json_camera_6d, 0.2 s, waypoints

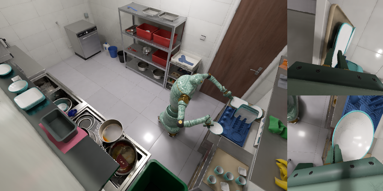R 777 381 1665, 39 60 70, 91 -15 -38, 2. L 1346 48 2129, 70 72 1, 38 -36 -85, 16. Base. Camera 2499, 1 -65 -76
{"right": {"position": [0.777, 0.381, 1.665], "rotation": [0.126, -0.786, 0.606, 0.911, -0.151, -0.384], "gripper": 0.002}, "left": {"position": [1.346, 0.048, 2.129], "rotation": [0.611, -0.597, 0.520, 0.377, -0.358, -0.854], "gripper": 0.016}, "base": [0.000, 0.000, 0.000]}

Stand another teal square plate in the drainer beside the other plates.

{"right": {"position": [0.776, 0.381, 1.664], "rotation": [0.126, -0.786, 0.606, 0.909, -0.153, -0.387], "gripper": 0.000}, "left": {"position": [1.351, 0.050, 2.128], "rotation": [0.609, -0.599, 0.520, 0.377, -0.358, -0.854], "gripper": 0.016}, "base": [0.000, 0.000, 0.000]}
